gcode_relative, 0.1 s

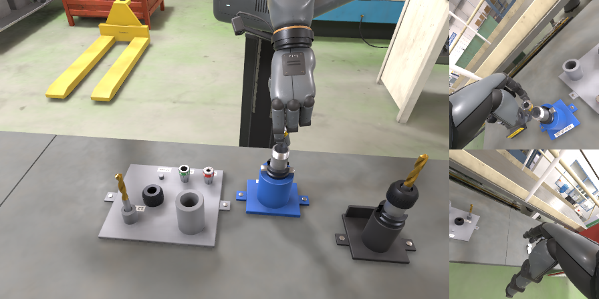R 561 -230 343, 0 0 -100, 100 0 0, 96, tips 17 -13 122, 29 106 124, 6 107 125, -18 107 121. L 576 287 187, -8 10 -99, -90 -44 2, 8, tips 16 -29 123, 25 -62 125, 6 -45 64, -14 -42 57. Base. Camera 1011 411 519, -66 -37 -65, -50 87 2

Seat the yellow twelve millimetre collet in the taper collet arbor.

T2 G91 G1 X-0.3 Y1.1 Z0.1 A-3.2 B-1.1 C-1.5 S0.0
